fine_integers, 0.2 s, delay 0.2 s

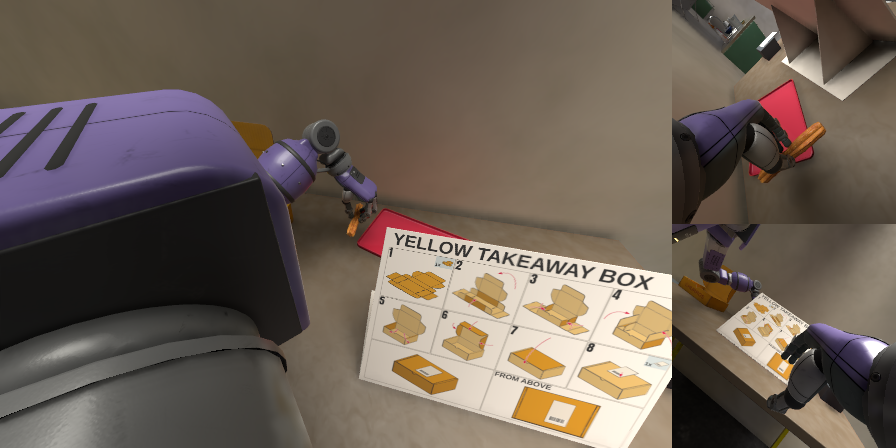R 258 -269 898, 31 53 -79, 39 68 62, 62, tips 15 8 124, 21 85 125, 4 86 125, -12 86 122. L 416 430 888, 3 7 -100, -63 77 3, 14, tips 15 -31 125, 21 -60 126, 4 -59 126, -12 -53 122. Base. Head 59 44. Camera 136 71 1292, 37 62 -69, 86 -51 0
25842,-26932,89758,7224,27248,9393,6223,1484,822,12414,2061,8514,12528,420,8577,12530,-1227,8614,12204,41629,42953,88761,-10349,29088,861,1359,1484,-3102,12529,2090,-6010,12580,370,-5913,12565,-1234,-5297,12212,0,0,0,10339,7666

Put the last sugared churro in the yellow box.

25827,-26913,89735,7228,27251,9385,6247,1489,850,12413,2079,8531,12576,368,8583,12557,-1229,8611,12208,31411,42526,90113,-13114,27849,-568,40,1525,-3640,12390,2075,-5701,12472,374,-5800,12522,-1229,-5256,12198,-19,8,1,10324,7668
